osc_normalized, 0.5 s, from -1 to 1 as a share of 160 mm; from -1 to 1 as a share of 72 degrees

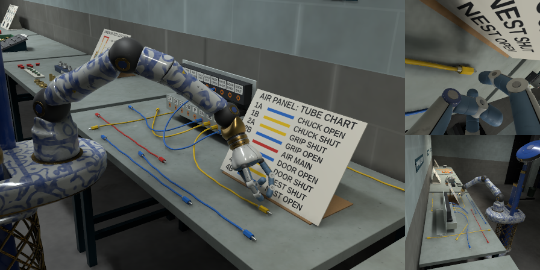R 456 -548 46, 4 -63 -78, 7 -77 63, 29, tips 0 29 103, 16 9 147, -17 10 146. Base. Camera -276 -1269 609, 55 76 -36, 81 -58 2

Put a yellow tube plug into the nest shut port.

[-0.008, -0.021, -0.027, 0.025, -0.004, -0.007, 0.61, 0.000, 0.000, 0.000, 0.000, 0.000, 0.000, 0.000, 0.000, 0.000, 0.000, 0.000, 0.000]
